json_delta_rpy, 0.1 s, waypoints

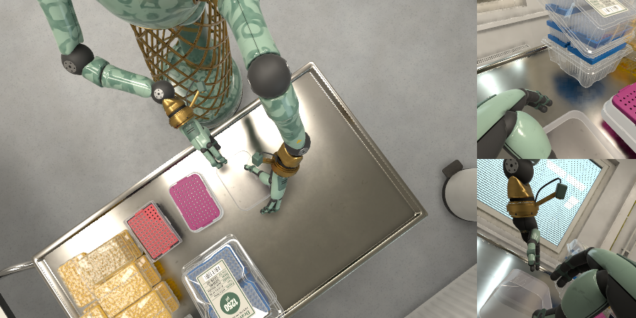R 378 207 926, 31 60 -74, 70 39 60, 42, tips 13 12 105, 18 67 105, 4 67 105. L 451 308 916, 13 -62 -78, -82 -51 27, 81, tips 13 20 98, 17 -98 99, 3 -98 100. Camera 472 277 1887, -9 -2 -100, -17 99 -1

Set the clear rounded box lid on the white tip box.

{"right": {"position": {"x": 0.1, "y": 0.4, "z": -0.3}, "thumb": {"thumb_x": 0.2, "thumb_y": -0.4, "thumb_z": -0.2}, "index": {"index_x": 0.0, "index_y": 0.1, "index_z": 0.0}, "middle": {"middle_x": 0.0, "middle_y": -0.4, "middle_z": -0.1}}, "left": {"position": {"x": 0.2, "y": -2.0, "z": 0.1}, "rotation": {"roll": 0.5, "pitch": -0.3, "yaw": -0.7}, "thumb": {"thumb_x": 1.3, "thumb_y": -0.2, "thumb_z": 0.3}, "index": {"index_x": -0.7, "index_y": 0.8, "index_z": 0.5}, "middle": {"middle_x": 0.0, "middle_y": 0.8, "middle_z": -0.3}}}
